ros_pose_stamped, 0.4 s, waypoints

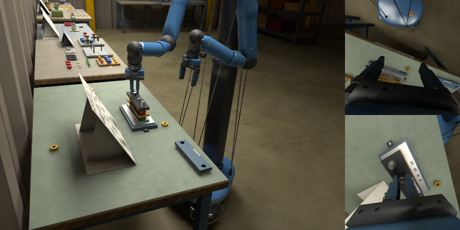R 525 -32 134, 0 0 -100, -83 55 0, 18. L 294 114 201, 11 -5 -99, 6 100 -4, 94. Base. Camera 1240 1159 691, -57 -69 -44, -79 61 5
right_pose: {position: {x: 0.5253, y: -0.0323, z: 0.1342}, orientation: {x: 0.474, y: -0.881, z: 0.002, w: 0.000}}
right_gripper: {position: 0.0184}
left_pose: {position: {x: 0.2938, y: 0.1143, z: 0.2010}, orientation: {x: 0.030, y: 0.998, z: -0.024, w: 0.057}}
left_gripper: {position: 0.0940}
base: {forward: 0.0000, left: 0.0000, turn_left: 0.000}

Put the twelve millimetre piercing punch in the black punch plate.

right_pose: {position: {x: 0.5254, y: -0.0324, z: 0.1239}, orientation: {x: 0.474, y: -0.881, z: 0.002, w: -0.001}}
right_gripper: {position: 0.0001}
left_pose: {position: {x: 0.2937, y: 0.1143, z: 0.2010}, orientation: {x: 0.030, y: 0.998, z: -0.024, w: 0.057}}
base: {forward: -0.0002, left: -0.0001, turn_left: 0.000}
